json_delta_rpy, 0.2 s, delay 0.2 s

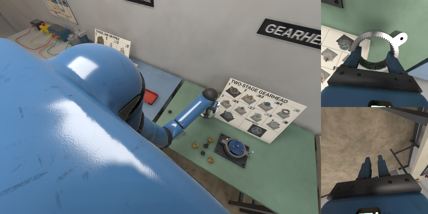R 333 -654 92, 18 -31 -93, 98 16 14, 22. L 600 220 137, 36 0 -93, -37 92 -15, 73. Base. Head 52 57. Camera 75 56 852, 34 43 -84, 79 -61 0

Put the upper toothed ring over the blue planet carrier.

{"left": {"position": {"x": -1.6, "y": -35.1, "z": 8.4}, "rotation": {"roll": 1.5, "pitch": -0.1, "yaw": -6.7}, "grip": 1.00}}
